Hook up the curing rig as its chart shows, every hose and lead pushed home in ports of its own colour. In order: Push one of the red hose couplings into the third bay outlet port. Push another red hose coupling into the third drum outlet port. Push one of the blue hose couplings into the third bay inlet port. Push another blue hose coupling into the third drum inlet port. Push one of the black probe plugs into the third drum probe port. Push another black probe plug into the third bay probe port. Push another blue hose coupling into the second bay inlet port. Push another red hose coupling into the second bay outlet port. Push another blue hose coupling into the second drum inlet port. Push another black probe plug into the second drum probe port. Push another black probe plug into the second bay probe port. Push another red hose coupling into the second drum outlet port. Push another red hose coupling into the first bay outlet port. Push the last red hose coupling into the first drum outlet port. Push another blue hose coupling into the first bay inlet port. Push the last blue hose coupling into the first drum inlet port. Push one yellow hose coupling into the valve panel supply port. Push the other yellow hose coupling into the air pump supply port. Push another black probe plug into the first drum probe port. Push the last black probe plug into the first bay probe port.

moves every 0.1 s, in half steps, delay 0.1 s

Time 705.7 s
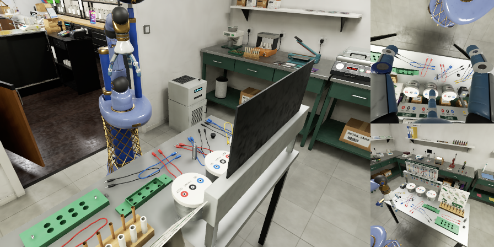C531 R426590533499600500589500545142t500418647i571541647m429541647e397553604

hold
R500494500
R500480500e500482500
R500464500e500464500
R500452500e500454500
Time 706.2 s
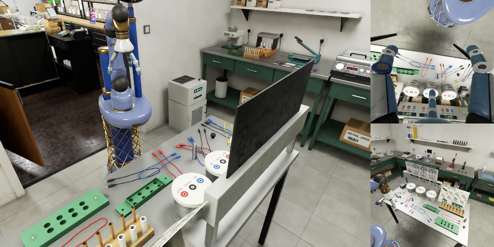C531 R426586533499600500589500545142t500418647i571541647m429541647e397549604

R500452500e502456499
R500460500e500456500
R500476500e497466504
hold
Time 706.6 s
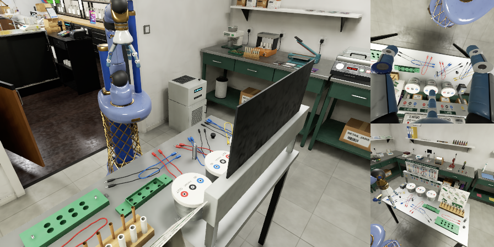C531 R426578533499600501589500545142t500418647i571541647m429541647e397541604

hold
hold
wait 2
Rt500501499i496498500m504498500
Rt500517505i482490505m518490505
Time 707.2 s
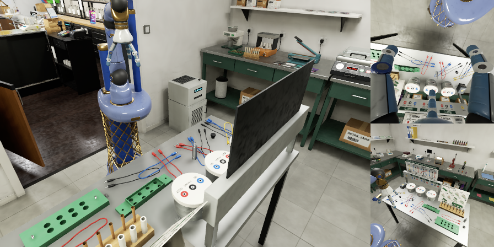C531 R427578533499600500589500545142t500418647i571541647m429541647e397541604

Rt500526507i482490505m518490505
Rt500526506i482490504m518490504
Rt500529502i482490502m518489502
Rt500533497i482489501m518489501
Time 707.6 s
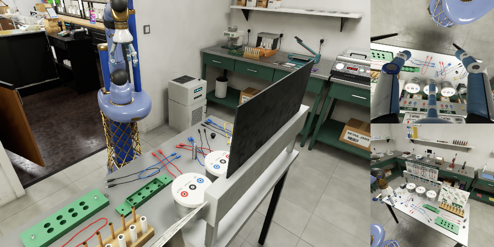C531 R427578533499600500589500545091t500450654i548528652m452528652e397541604

Rt500533493i482489499m518490499
Rt500531489i483490498m518490498
Rt500529485i483490496m517490496
Rt500527482i484491495m516491495
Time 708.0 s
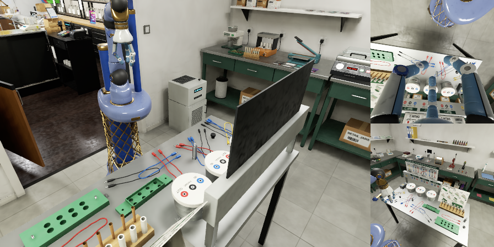C531 R427578533499600500589500545029t500492642i526515650m474515650e397541604

Rt500524479
Rt500519481
Rt500515483
Rt500513481m501499500 B503497503
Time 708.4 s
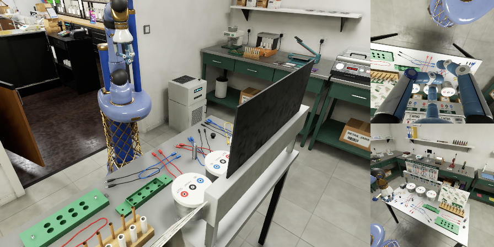C531 R427578533499600500589500545022t500520618i516509647m484509647e397541604

Rt500508487 B510493508
R498500496t500503492 B517487513
Rt500500495 B524482518
Rt500500496 B530478524
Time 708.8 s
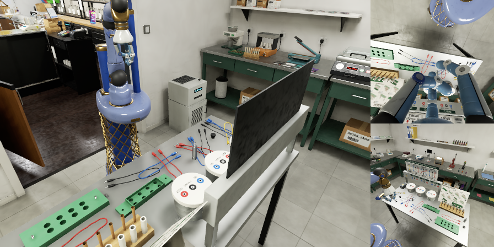C531 R428578526499600500588501548026t500528603i516509647m485509647e396541596

Rt500500496 B536474528
Rt500500498 B541470532
B545468535
Rt500500501 B548466537
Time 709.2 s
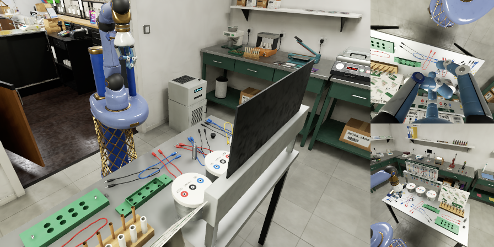C531 R434578510499600500583500555026t500528600i516509647m485509647e396541577

B549465538
Rt500501502 B549465538
B549465538
B547466536
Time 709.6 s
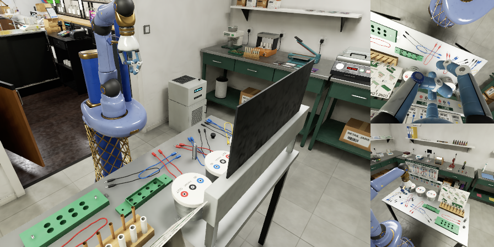C531 R441578493499600500578500563026t500528602i516509647m485509647e397541560

B544468534
B539472531
B534475527
B529479522
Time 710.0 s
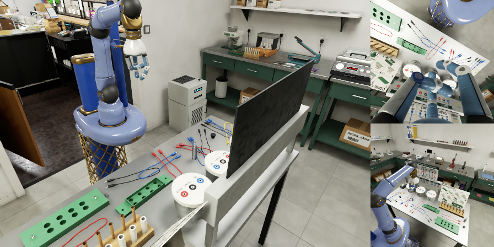C531 R452578476499600500570500571027t500529602i516509647m485509647e401541534

B522484517
B515489512
B507494506
hold
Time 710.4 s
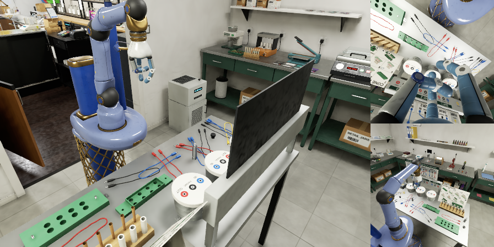C531 R456578470499600500568500573027t500529602i516509647m485509647e403541527

hold
hold
hold
hold
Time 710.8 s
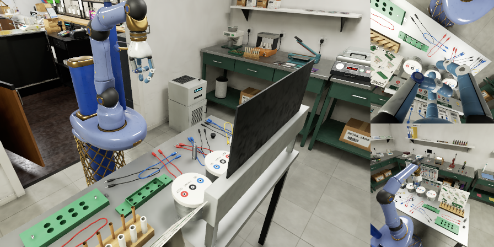C531 R455578470499600500568500573027t500529602i516509647m485509647e403541527

hold
hold
R503522501
R505546502501502502500
R510576506501512506500
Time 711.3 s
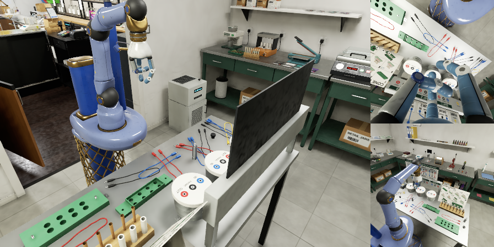C531 R456581471499600500568500573027t500529602i516509647m485509647e402541527

R516596510500524513500
R521604510499536521500
R521602510500542522500
R521598510500546527500
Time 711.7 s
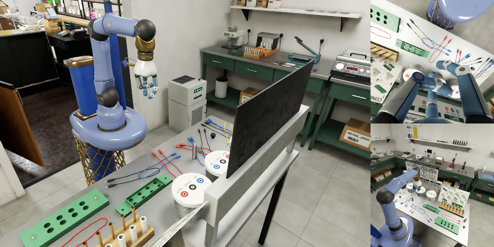C531 R459600472488599502580509559027t500529602i516509647m485509647e407541525

R519594510501550529500
R521590510501552529500
R520590508501554529500
R518588509499554530500
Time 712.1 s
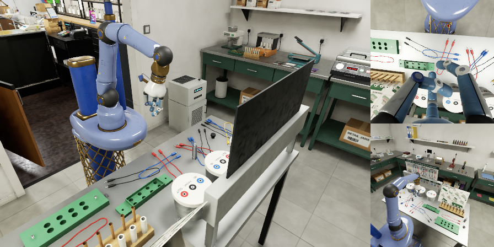C531 R462620475470595510592526528027t500529602i516509647m485509647e421545518

R518586509499554530500
R517584507501554529500
R515586508501554529500
R515588508501552529500
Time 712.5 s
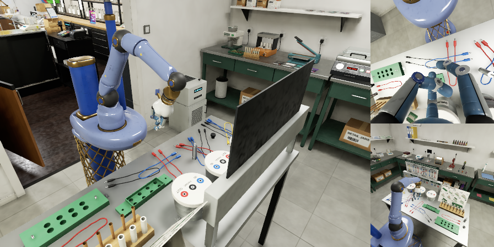C531 R465638477456586525588547492027t500529602i516509647m485509647e438554510

R516588510501552529500
R515592508500552527500e570568466
R514596511500550527500
R513600511501546524500
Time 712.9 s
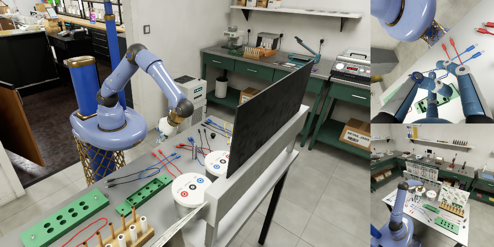C531 R468656479452576543567564462027t500529602i515509647m485509647e453568503

R511602512502542521500
R508596512501532515500
R506584512498522510500
R501558511
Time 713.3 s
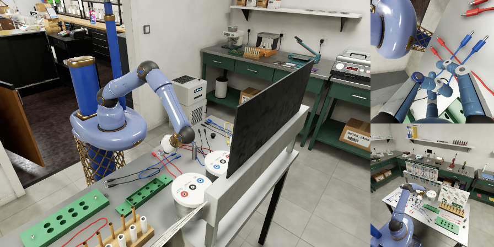C531 R471677482454568557544573448027t500529602i515509647m485509647e461582496

R498536505500504500500
R499516503
R500508500
hold
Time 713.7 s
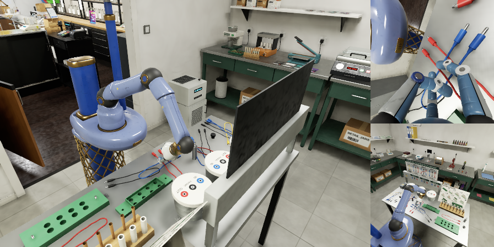C531 R470683484455568558541574447027t500529602i515509647m485509647e463585495

R498502501
hold
hold
hold
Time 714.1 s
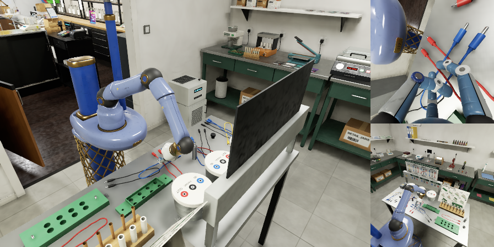C531 R470684484455568558542573447027t500529602i515509647m485509647e463585495

R500498500
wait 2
R482508518500504500500
R464518534500506500500
R453522544500508500500
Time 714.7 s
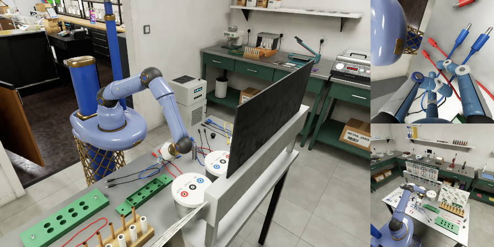C531 R467686487456568559541573446027t500529602i515509647m485509647e462583496

R457522543500506500500
R468522530500504500500
R481522516
R494518505
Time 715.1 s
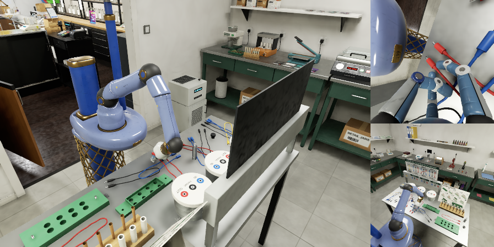C531 R460690494458568560539573444027t500529602i515509647m485509647e461581497

R499514503e509508504
Rm500502501
Ri500505502m499506501
Ri501508503m498511502
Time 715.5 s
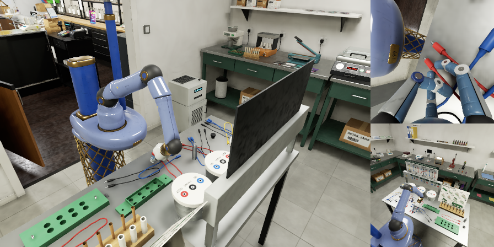C531 R460692494458568560539573444023t500529602i514505645m486504646e462582497

Ri500511504m498515503
Ri489502500m510504500
Ri483495491m518496491
Ri485496491m517496491
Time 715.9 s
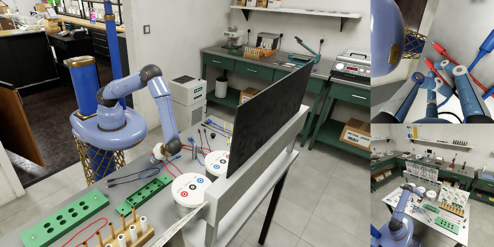C531 R460692494458568560539573444017t500529602i509504646m490504645e462582497

Ri489499493m511500493
Ri488501494m510502495
hold
Rt500499499
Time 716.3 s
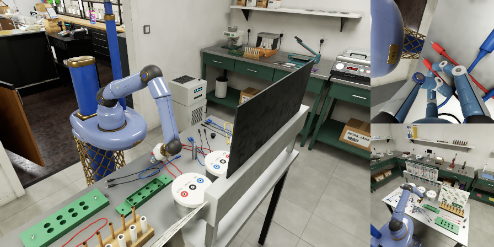C531 R460692494458568560539573444016t500529602i509503644m490504643e462582497

Rt500499498i489500495
hold
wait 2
Rt500500501i507504499m493504499
hold
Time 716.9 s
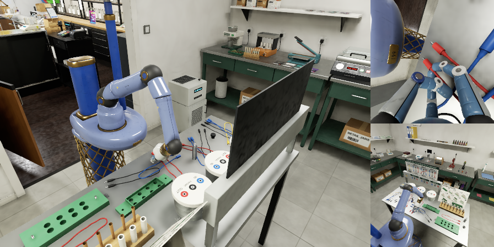C531 R460692494458568560539573444016t500528600i509504644m490504643e462582497

Rt500501502i507504499m493504499
Ri507504499m493504499
Ri508506500m492506500
Rt500499498i510508502m491508501
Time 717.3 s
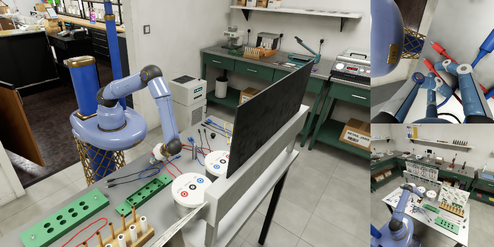C531 R460692494458568560539573444026t500529602i515506641m484507640e462582497

hold
hold
Ri493498502m507498502
Ri491498501
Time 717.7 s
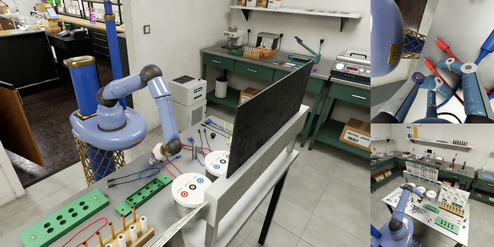C531 R460692494458568560539573444032t500528600i520509641m479509640e462582497

Rt500500501i491500502m509499502
Ri491501501m509500501
R498500501t500501502i497504503m505503503
R499486498i503506503m498506503
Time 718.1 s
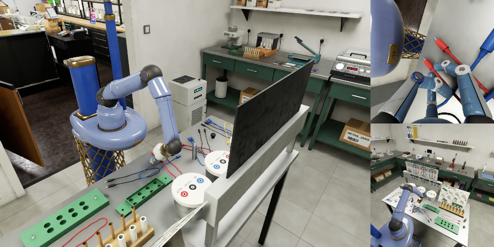C531 R460692494458568560539573444019t500528601i511505643m488506642e462582497

R501466497
R505442493t500500498i506500498m493500498
R513426482t500499498i504498500m496498500
R526430464i502498501m498498501
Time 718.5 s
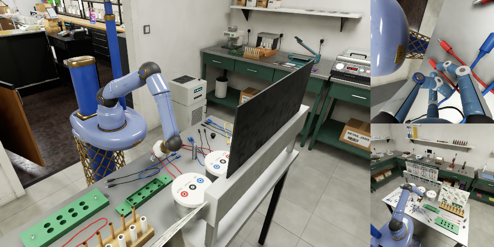C531 R461683493458568560539573444026t500528601i514509644m485509643e459576499

R536450452i500500502m501500503
R533494460
R519532477t500500501i499500501
R507540492
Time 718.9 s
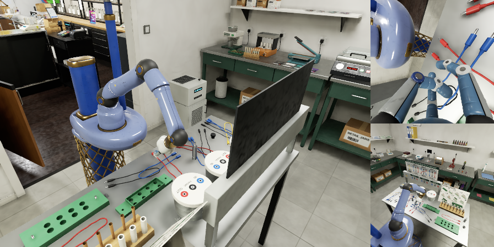C531 R467677485458568560539573444026t500528600i516508646m484509646e460580495

R502528499t500501502
R499514503
R498508501
hold
